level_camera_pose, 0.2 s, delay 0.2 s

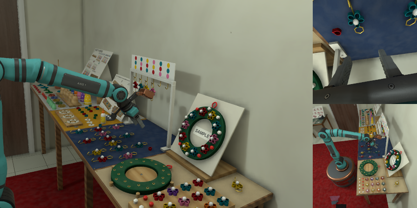R -66 475 1300, 49 81 32, -60 4 80, 56. Base. Camera 601, 2 26 96, 100 -6 0
R483619575549581532440504580056 B500500500

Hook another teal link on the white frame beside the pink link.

R485628573522596515440502580056
